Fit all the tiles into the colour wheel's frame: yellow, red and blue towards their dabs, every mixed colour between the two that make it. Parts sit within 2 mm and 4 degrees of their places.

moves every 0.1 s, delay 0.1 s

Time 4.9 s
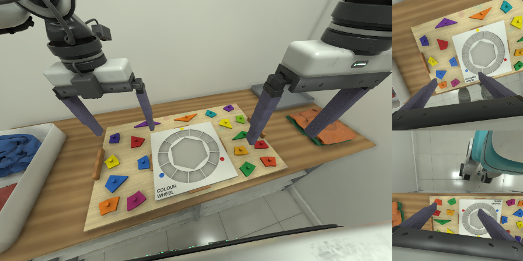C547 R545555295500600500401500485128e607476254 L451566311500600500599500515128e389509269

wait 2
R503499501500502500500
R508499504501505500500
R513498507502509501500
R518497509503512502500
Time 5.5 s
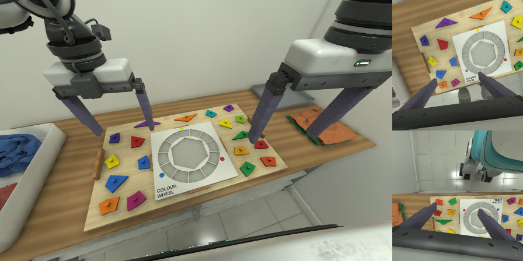C547 R548555297500600501400500491128e609478252 L451566311500600500599500515128e389509269

R524497510503515502500
R528498511503519502500
R532499511503522503500
R534502510503524504500
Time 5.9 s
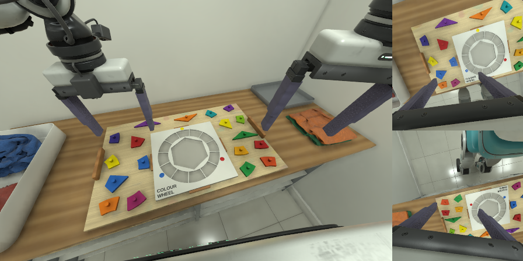C547 R559553301496600506402495517128e618484246 L451566311500600500599500515128e389509269

R535506508502525505500
R535510506501526505500
R533515506499526505500e521532488
R530520505498526506500e520537493
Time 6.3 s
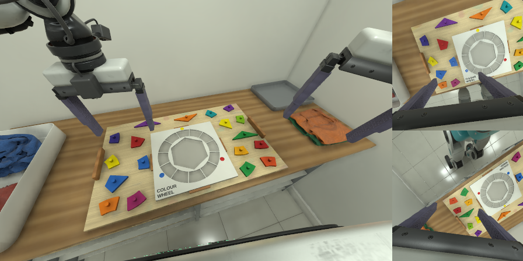C547 R572556304491599510413487548128e626494240 L451566311500600500599500515128e389509269

R524524504497525506500e518540496
R518528504495523506500e515541502
R511531504494522505500e512542508
R504532505494520504500e508540513
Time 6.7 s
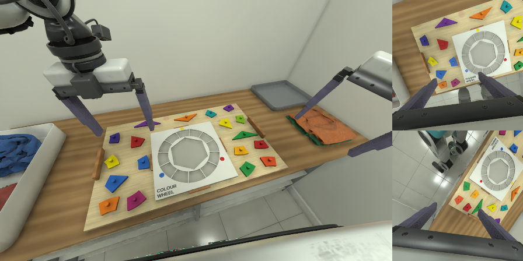C547 R583568307484598509443484580128e635517240 L451566311500600500599500515128e389509269

R497532506494517503500e505540518
R492531507493514501500e502537524
R488528508494512499500
R485526508494511498500e495527529 Le500501500
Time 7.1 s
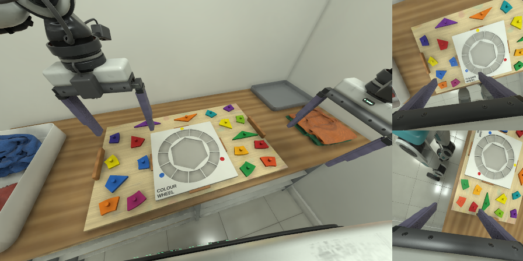C547 R582580309481598504463489592128e636529246 L451566311500600500599500515128e389509269

R483522509495509497500e493524530
R483517510497507495500e491515531
R484516508498506494500e491511526
R486512509499505494500e490508525
